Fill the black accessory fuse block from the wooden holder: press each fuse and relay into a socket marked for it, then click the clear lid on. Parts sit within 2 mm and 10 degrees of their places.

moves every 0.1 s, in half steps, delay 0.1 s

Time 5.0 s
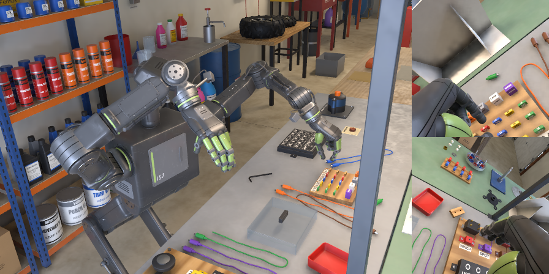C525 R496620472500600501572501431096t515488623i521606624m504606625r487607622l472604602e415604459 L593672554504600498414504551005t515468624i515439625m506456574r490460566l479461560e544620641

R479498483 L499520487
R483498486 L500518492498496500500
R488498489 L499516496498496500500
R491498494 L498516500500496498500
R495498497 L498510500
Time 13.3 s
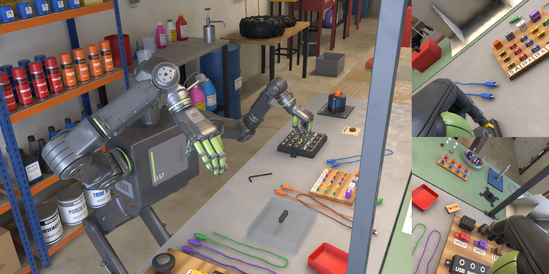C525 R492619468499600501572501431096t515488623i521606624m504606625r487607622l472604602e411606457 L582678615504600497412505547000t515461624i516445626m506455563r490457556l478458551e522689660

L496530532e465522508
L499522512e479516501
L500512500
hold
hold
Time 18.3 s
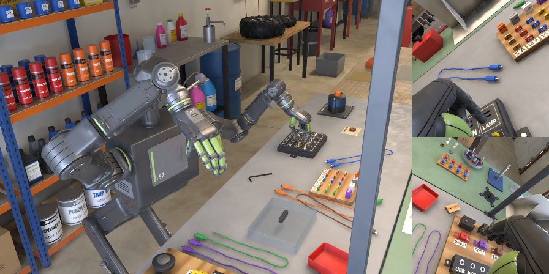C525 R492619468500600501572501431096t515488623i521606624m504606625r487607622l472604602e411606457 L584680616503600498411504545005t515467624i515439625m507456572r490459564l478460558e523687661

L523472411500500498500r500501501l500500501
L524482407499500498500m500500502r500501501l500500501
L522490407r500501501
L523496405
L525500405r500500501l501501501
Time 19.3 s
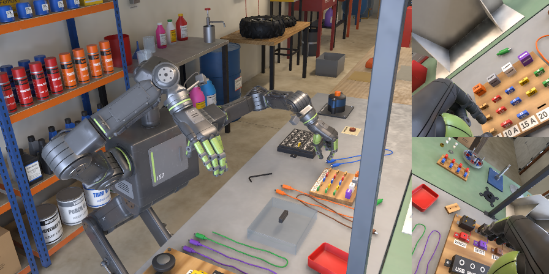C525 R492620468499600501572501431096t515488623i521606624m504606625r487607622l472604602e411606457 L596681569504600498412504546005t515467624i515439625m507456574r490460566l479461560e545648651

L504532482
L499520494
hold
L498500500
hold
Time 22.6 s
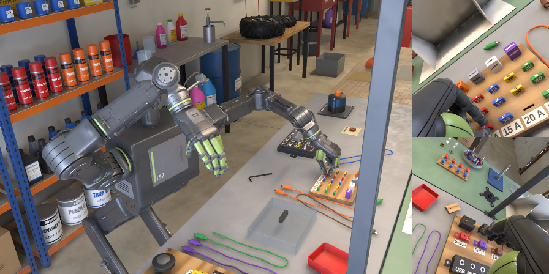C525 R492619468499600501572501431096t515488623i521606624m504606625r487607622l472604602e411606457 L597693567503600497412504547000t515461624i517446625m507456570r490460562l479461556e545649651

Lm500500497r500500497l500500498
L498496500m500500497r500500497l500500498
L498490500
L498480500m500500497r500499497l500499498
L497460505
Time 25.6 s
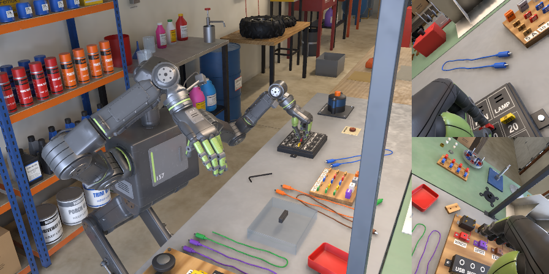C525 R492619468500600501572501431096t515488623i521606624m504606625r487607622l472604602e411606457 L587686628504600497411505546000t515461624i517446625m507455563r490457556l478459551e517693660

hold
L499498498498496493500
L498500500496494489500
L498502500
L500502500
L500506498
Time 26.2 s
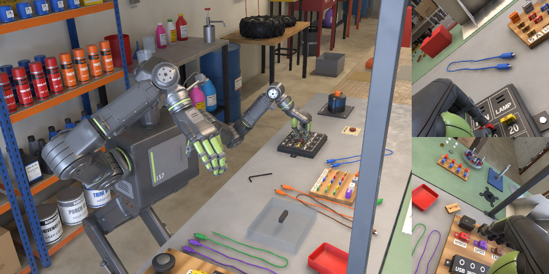C525 R492619468500600501572501431096t515488623i521606624m504606625r487607622l472604602e411606457 L587687628509600496410510543000t515461624i517446625m507455563r490457556l478459551e515696659

L500508498
hold
L498502500
hold
hold
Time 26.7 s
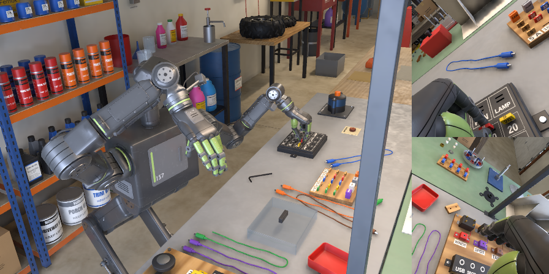C525 R492619468500600501572501431096t515488623i521606624m504606625r487607622l472604602e411606457 L587688628509599495410510543000t515461624i517446625m507455563r490457556l478459551e515697659

L498504500503500505500t503488496i502512495
L496508501506498510500t504478491i504522489m500500501r500501501l500500501
L496510501505500512500t505469484i506531482
L498512501504500509500t505469484
L498516501502500507500t505469484r500499499l500500499
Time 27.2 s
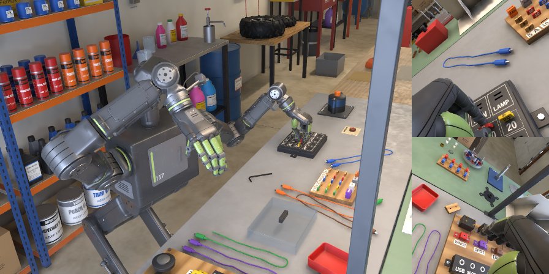C525 R492619468500600501572501431096t515488623i521606624m504606625r487607622l472604602e411606457 L587688629504600498410504543000t515460623i517446625m507455564r490458557l478459552e516695660

L496518501m500500499
L496522501
L498524501
L498524501502500507500
hold
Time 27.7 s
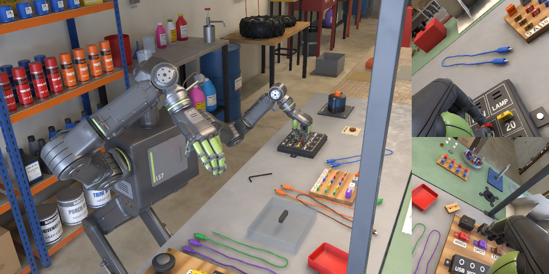C525 R492619468500600501572501431096t515488623i521606624m504606625r487607622l472604602e411606457 L587689629503600499410504543000t515459623i517446625m507455563r490457556l478459551e516695660

L497522503
hold
L497520503501500504500t503476489i505524488
L500514500500500500500t501492497i501509497
L500506498499500498500t500501500i500499500
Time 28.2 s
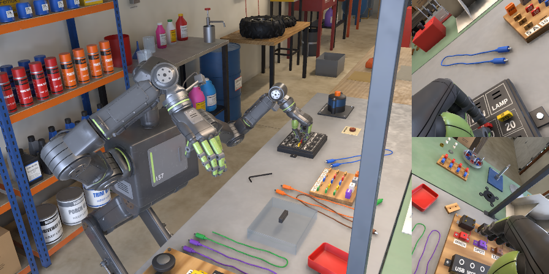C525 R492619468500600501572501431096t515488623i521606624m504606625r487607622l472604602e411606457 L587689629503600499410503543000t515459623i516446625m507455563r490457556l478459551e516694660

L500502498t500503500i500497500
L500498498500500500500t501504500i500496500
L500494498
L499490498t500502500
L499488498t500502500i500498500m500502503r500502503l500500503
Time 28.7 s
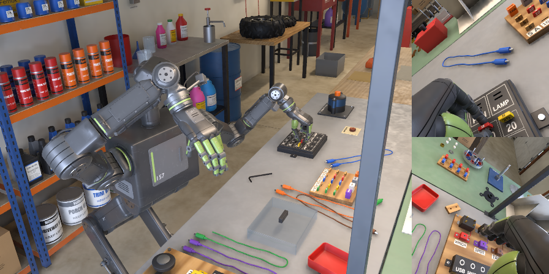C525 R492619468499600501572501431096t515488623i521606624m504606625r487607622l472604602e411606457 L587689629504600498410505543001t515464623i516441625m507455563r490457556l478459551e516695660

L499480496t500502501m500501504r500503504l500501503
L498464489t500502501i499498500m500501508r500501505l501502506
L497452477r500501503l501501504
L497452446t500501500m499500503
L495460417m499500502r500500502l500500502
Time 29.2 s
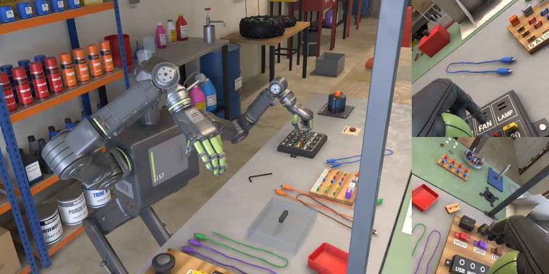C525 R492619468500600501572501431096t515488623i521606624m504606625r487607622l472604602e411606457 L587680623504600498410505543004t515467624i515439625m507457571r490460561l478460557e523689660

L495472400500502500500m500500502r500500502e534454504
L496484396m500500502l500500502
L496492396500502500500m500500502r500500502
L496496396m500500502r500500502l501500501
L494498396r500500502
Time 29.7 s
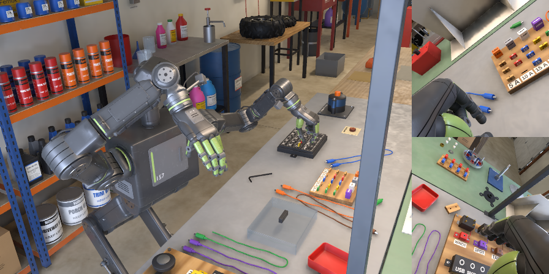C525 R492619468499600501572501431096t515488623i521606624m504606625r487607622l472604602e411606457 L586676595504600499410504544004t515467624i515439625m506457574r490460564l478460559e533674659

L494498396499502498500
L496496396
L497496394
L495500394
L494502396498502500500
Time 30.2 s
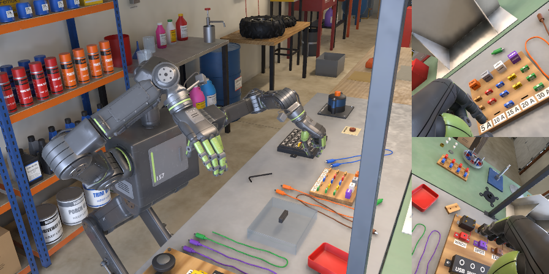C525 R492619468499600501572501431096t515488623i521606624m504606625r487607622l472604602e411606457 L584676567504600498411505545004t515467624i515439625m506457574r490460566l479460559e545648652

L496510398e535404430
L497518403e535426424
L497530425
L497538452499502498500
L499532477
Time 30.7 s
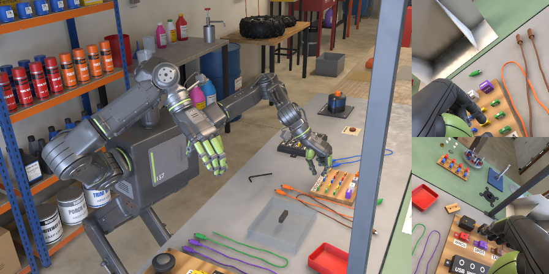C525 R492620468499600501572501431096t515488623i521606624m504606625r487607622l472604602e411606457 L584683546504600498412504546004t515467624i515439625m506457574r490460566l479460559e553630635

L498520493
hold
L498500501
hold
hold
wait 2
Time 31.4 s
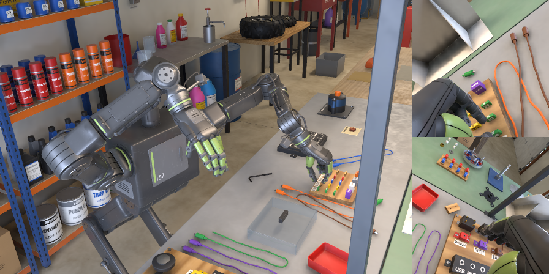C525 R492620468499600501572501431096t515488623i521606624m504606625r487607622l472604602e411606457 L584686545505600498412505547004t515467624i515439625m506457574r490460566l479460559e553631634

L498496501
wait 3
L498508501500500502500
L498516501499500504500
L498520501
L498520501
L498516500
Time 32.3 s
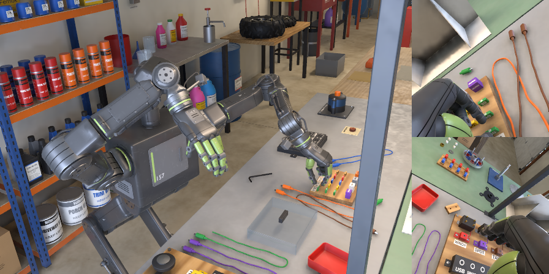C525 R492620468499600501572501431096t515488623i521606624m504606625r487607622l472604602e411606457 L583690545503600497412504547004t515467624i515439625m506457574r490460566l479460559e553632634

L498512500
L498508500
hold
L498500500
Lt500496500i500504500
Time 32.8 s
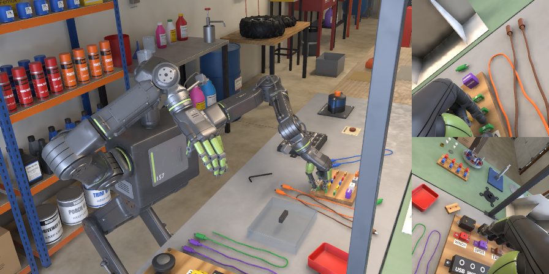C525 R492620468499600501572501431096t515488623i521606624m504606625r487607622l472604602e411606457 L583693545503600497412504547004t515467624i515439625m506457574r490460566l479460559e554633634

hold
Lt500496500i501504500
Lt500496500i501505500
Lt500496500
Lt500496500i500505500
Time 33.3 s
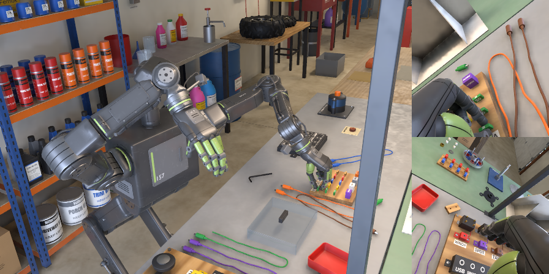C525 R492620468499600501572501431096t515488623i521606624m504606625r487607622l472604602e411606457 L583693545503600497412504547000t515462624i516444626m506457574r490460566l479460559e554633634

Lt500498499i500503499
Lt501494498i501508497m500500498r500500498l500500498
L498498501t501491496i502510495m500500497r500500497
Li502509496m500500497l500500497
Lt501489497i502509497m500500497r500500497
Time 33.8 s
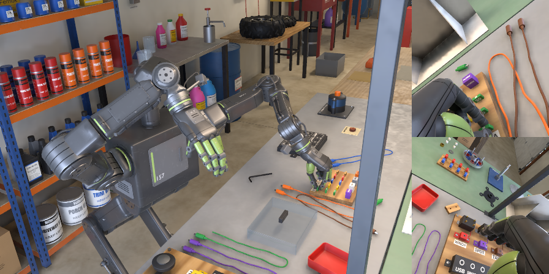C525 R492620468499600501572501431096t515488623i521606624m504606625r487607622l472604602e411606457 L583693545503600497412504547000t515462624i516446625m506457572r490460563l479460558e554633634

Lm500500497r500500497l501499498
Lt501490497i501510497m500500497l501499498
L498496500m500500497r499500497l500499498
L498490500
L498480501m500500497r500499497l500500498
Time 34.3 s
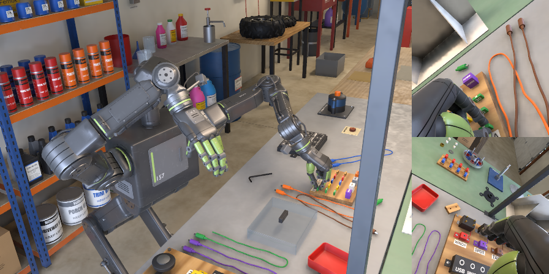C525 R492620468499600501572501431096t515488623i521606624m504606625r487607622l472604602e411606457 L583693545503600497412504547000t515461624i516445626m507457568r490460559l479459554e554633634

L497462505
L499446514m500500497r500499498l500499498
L501440539
L502440568
L503456589m500499499r500499499l500500499
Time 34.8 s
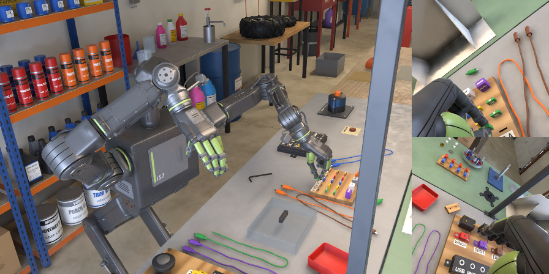C525 R492620468499600501572501431096t515488623i521606624m504606625r487607622l472604602e411606457 L584681551503600497412504547000t515461624i516446626m507456564r490459557l478458552e549636643

L505474598500500500500
L505488600
L507494600
L507498600e460604531
L506500602e458592523
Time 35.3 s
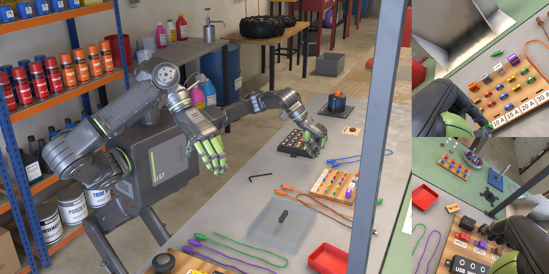C525 R492619468499600501572501431096t515488623i521606624m504606625r487607622l472604602e411606457 L586676578503600496412505547000t515461624i516446626m507455563r490458556l478458551e539664657

L506500602e459582515
L506500602e460570511
L508498603
L508500603
L508502603
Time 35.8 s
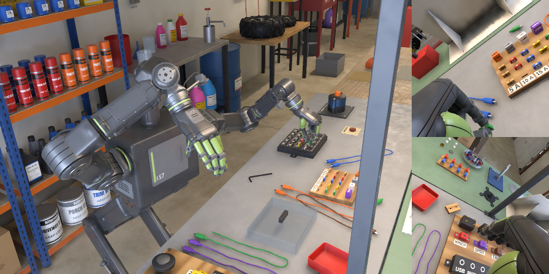C525 R492619468499600501572501431096t515488623i521606624m504606625r487607622l472604602e411606457 L589676605504600496412505546000t515461624i516446626m507455563r490458556l478458551e529682659

L506504602
L507512598500500500500
L507522592e466518512
L504534569e458510519
L502538542e464514512
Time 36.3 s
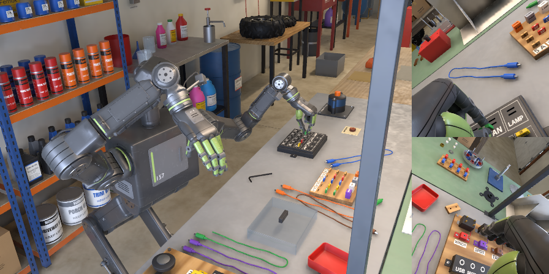C525 R492619468500600501572501431096t515488623i521606624m504606625r487607622l472604602e411606457 L591680632504600496412505546000t515461624i516446626m507455563r490458556l478458551e521689661

L502532519
L501520504
hold
L499500496
hold
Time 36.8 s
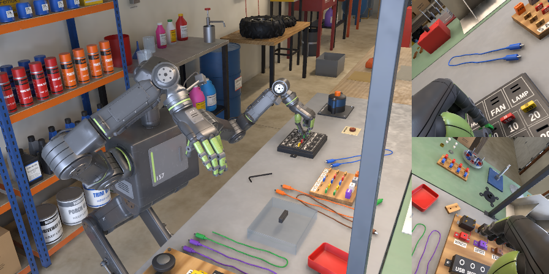C525 R492619468500600501572501431096t515488623i521606624m504606625r487607622l472604602e411606457 L591686636504600497411505546000t515461624i516446626m507455563r490458556l478458551e517691662

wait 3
L500498498
hold
hold
L499498498
hold
hold
L499500498499498496500
L499502498498496493500
L499502498499496496500
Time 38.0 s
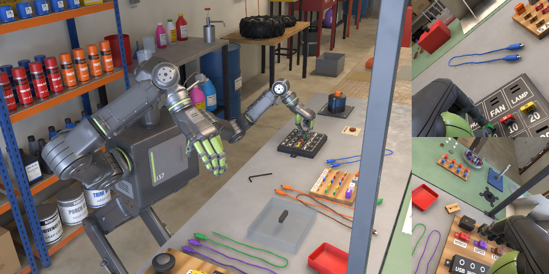C525 R492619468499600501572501431096t515488623i521606624m504606625r487607622l472604602e411606457 L591687635506600496411507545000t515461624i516446626m507455563r490458556l478458551e516693661

L500500498
L500504500
L500508500
hold
hold
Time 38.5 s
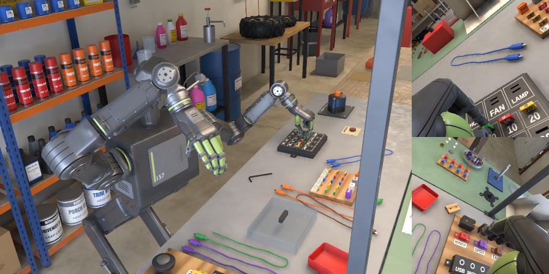C525 R492619468500600501572501431096t515488623i521606624m504606625r487607622l472604602e411606457 L591688635507600496411508544000t515461624i516446626m507455563r490458556l478458551e516693661

hold
L498506500501500504500t502483493i503519492m500500501r499500501l501500501
L498508501504500507500t504472487i506529485
L496510501504500509500t504468484i505534480
L496514501504500509500i502534479m500500499r500499500
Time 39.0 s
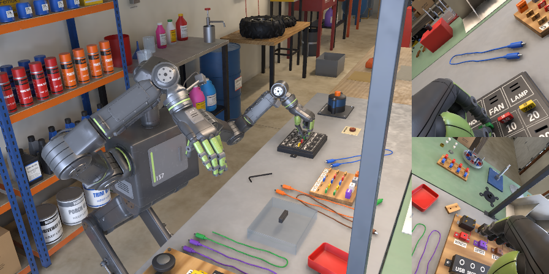C525 R492619468500600501572501431096t515488623i521606624m504606625r487607622l472604602e411606457 L591688636505600497410506544000t516459623i521446626m507455564r490458557l478458552e516693661

L497516503t505470484r500499499l500500499
L497520505i506533480
L499524506501500504500t507470484i507533480
L499524506
L499522506t505470484
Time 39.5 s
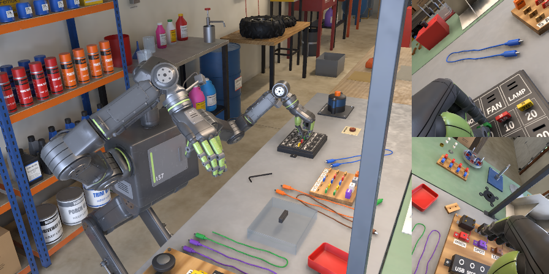C525 R492619468500600501572501431096t515488623i521606624m504606625r487607622l472604602e411606457 L591689635503600498410503544000t514458623i517445626m507455563r490457556l478458551e516692661

hold
L499522506
hold
Lt504477489i505527487
L501514502500500502500t501492497i501510497
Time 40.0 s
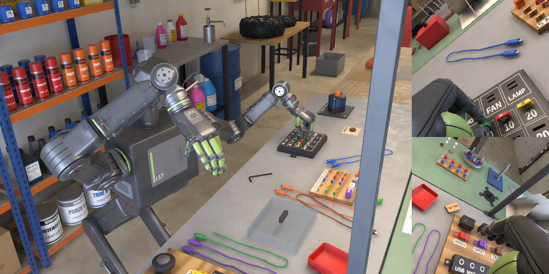C525 R492620468500600501572501431096t515488623i521606624m504606625r487607622l472604602e411606457 L591689635503600498410503544000t514458623i516445626m507455563r490457556l478458551e516692662

L502506500500500500500t500501500i500499500
L502502499500500498500t500503500i500497500
L500498498t500505500i500496499
L499494498
L499490498i499497500
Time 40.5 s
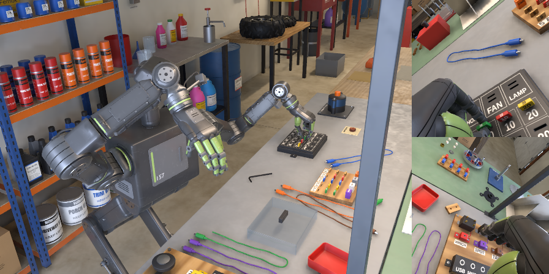C525 R492619469499600501572501431096t515488623i521606624m504606625r487607622l472604602e411606457 L591689636504600498410504544000t514463623i516441625m507455563r490457556l478458551e516692661

L499486498t501502500m500500503r500502503l500501503
L499480496t501503501m500501504r500503504
L499464487m500501508r500500505l501502506
L500450475t501502501r500500503
L501450443t501501501r500500502l500500503
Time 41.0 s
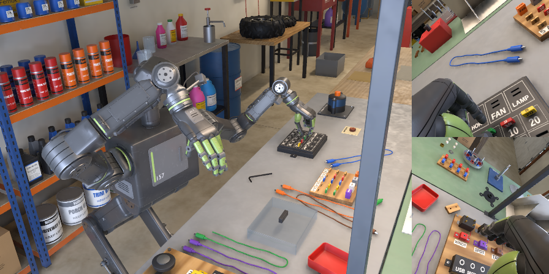C525 R492619468500600501572501431096t515488623i521606624m504606625r487607622l472604602e411606457 L591682633504600498411504544003t514466624i515439626m507457570r490459561l478461557e520688662

L501460412m500500502r500500502l500500502
L500472395m499500502r500500502
L501484391m499500502r500500502e531458499
L499492391m500500502r500500502l501500501e531452499
L499498391499502498500r500500502
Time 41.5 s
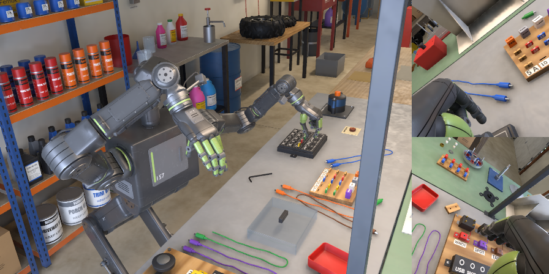C525 R492619468499600501572501431096t515488623i521606624m504606625r487607622l472604602e411606457 L592676606504600498411504545004t515467625i515439626m506457573r490459564l478461559e530677661

L501498391
L501498391r500501501
L501500391r500501501
L501502391500502500500
L501510391
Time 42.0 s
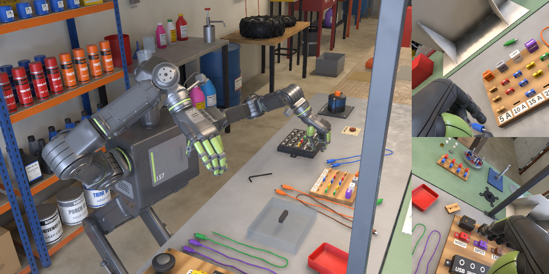C525 R492619468499600501572501431096t515488623i521606624m504606625r487607622l472604602e411606457 L592677577504600498411504546004t515467625i515439626m507457574r490460566l479461559e542656655

L502520398499502498500
L500534422
L501542453
L501534480
L499520494
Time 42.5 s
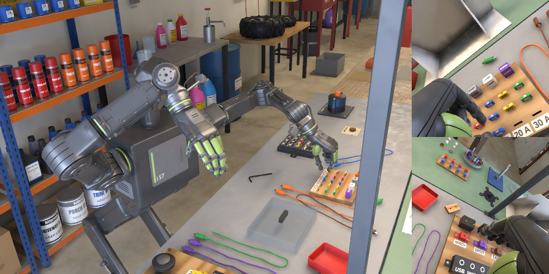C525 R492620468499600501572501431096t515488623i521606624m504606625r487607622l472604602e411606457 L592686560504600498412505547004t515467625i515439626m507457574r490460566l479461559e548642646

hold
L498500500
hold
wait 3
L498496501
hold
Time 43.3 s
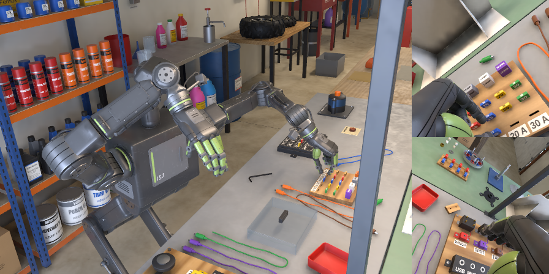C525 R492620468499600501572501431096t515488623i521606624m504606625r487607622l472604602e411606457 L593687560504600497412505547004t515467625i515439626m507457574r490460566l479461559e548643647

hold
hold
L496504499500500502500
L496510499
L498516500500498502500
L498518500
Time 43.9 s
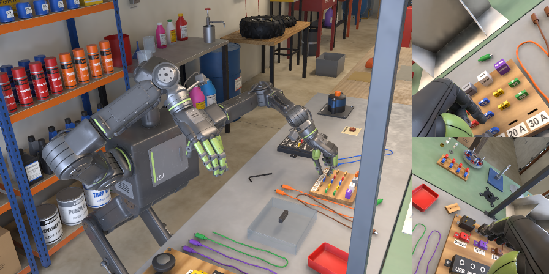C525 R492619468499600501572501431096t515488623i521606624m504606625r487607622l472604602e411606457 L592689560503600497412504546004t515467625i515439626m507457574r490460566l479461559e548643647

L496516499
L496512499
L498506500
L498502500
L498500500
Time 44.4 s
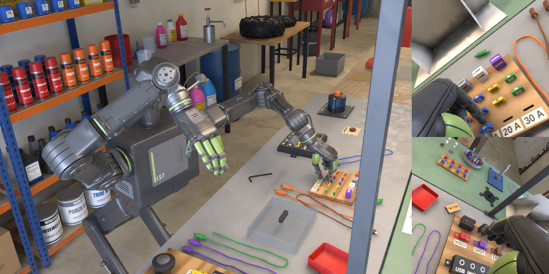C525 R492619468499600501572501431096t515488623i521606624m504606625r487607622l472604602e411606457 L592692560503600497411504546004t515467625i515439626m507457574r490460566l479461559e548644647

hold
L498498500t500494500i501506500
hold
Lt500494500i501506500
Lt500494500i501506500
Lt500497499i500504499
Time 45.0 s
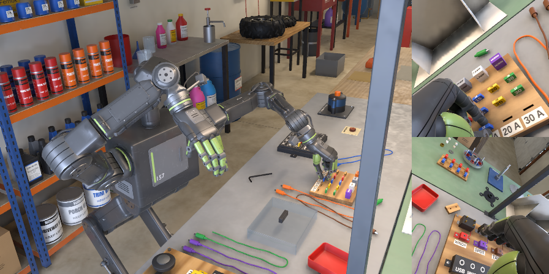C525 R492619468499600501572501431096t515488623i521606624m504606625r487607622l472604602e411606457 L592693560503600497411504546000t515462625i516444626m507457574r490460566l479461559e548644647

Lt500493497i501508497m500500498r500500498l500500499
Lt501490495i502511495m500500497r500500497l500500497
Lt501489496i502510496m500500497l501500497
Lt501488496i502511496m500500497r500500497
Lt501489497m500500497r500500497l501499498
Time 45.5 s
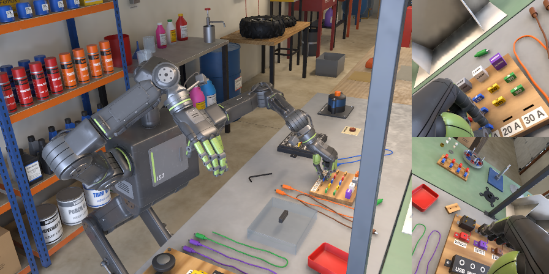C525 R492620468499600501572501431096t515488623i521606624m504606625r487607622l472604602e411606457 L592693560503600497411504546000t515461624i517445625m507457571r490460563l479461557e548644647

Lm500500497l500500498
L498496500m500500497r500500497l500500498
L498490500m500500497l500500498
L498480501m500500497r500499497l500499498
L497460505
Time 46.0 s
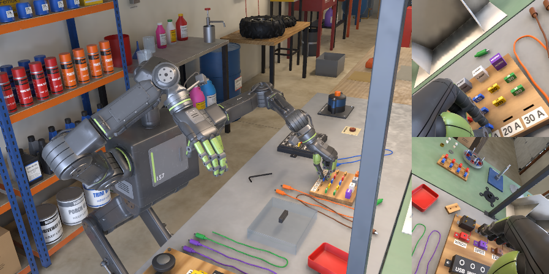C525 R492620468499600501572501431096t515488623i521606624m504606625r487607622l472604602e411606457 L592692560503600497411504546000t515460624i517445626m507457566r490460559l479460553e548644647

L498444516m500499497r500499498l500499498
L498438543
L499442572
L500458593t502489496m500499499r500499499l500499499
L500476603e463586536
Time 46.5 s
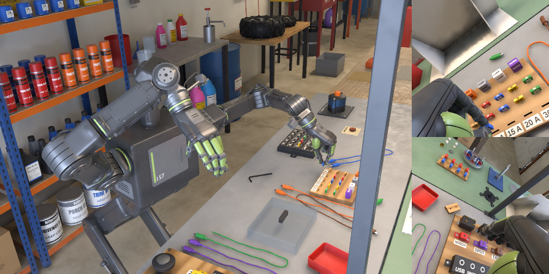C525 R492620468499600501572501431096t515488623i521606624m504606625r487607622l472604602e411606457 L593678571503600497411505546000t515460624i517445626m507455563r490459557l478459551e543654654

L502490605e457584533
L501496607r499498499
L502498605502502500500
L502500605
L503500606
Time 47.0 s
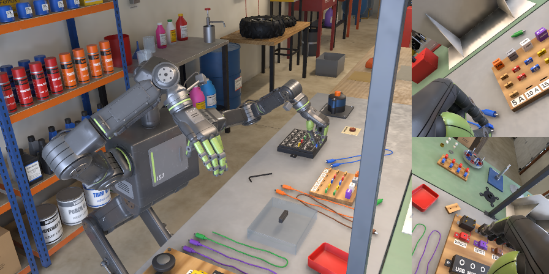C525 R492619468499600501572501431096t515488623i521606624m504606625r487607622l472604602e411606457 L594676600503600496412505547000t515460624i517445626m507455563r490457556l478458551e532675660

L503500606
L502500605
L502504605
L504512604e473520508
L504520596
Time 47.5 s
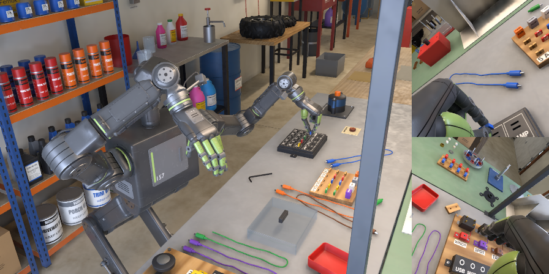C525 R492619468500600501572501431096t515488623i521606624m504606625r487607622l472604602e411606457 L595677629504600497412505547000t515460624i517445626m507455563r490457555l478458551e525684661

L501532572
L501540546
L501532521
L499520504
hold
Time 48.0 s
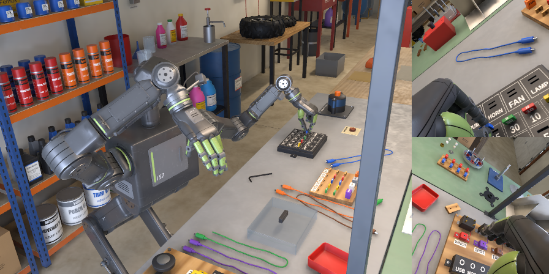C525 R492619468500600501572501431096t515488623i521606624m504606625r487607622l472604602e411606457 L595685643504600497412504547000t515460624i517445626m507455563r490457555l478458551e520689661

hold
hold
L500498498
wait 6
L499498496
hold
